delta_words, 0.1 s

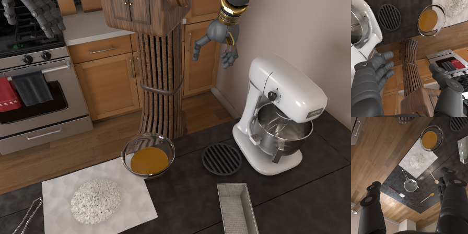R -374 289 648, 0 100 0, 93 0 -38, 126, tips 0 -75 145, 23 74 147, 0 74 147, -23 74 147. L 115 438 719, -18 96 22, -98 -16 -9, 79, tips 0 54 145, 23 -43 147, 0 -43 147, -23 -43 147. Camera 961, 0 70 72, 100 0 0

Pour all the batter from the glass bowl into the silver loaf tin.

R right 0 L left 27 down 21 away 3 tipaway 4 ccw 8 tipleft 2 close 19t500490500i500512500m500512500r500512500
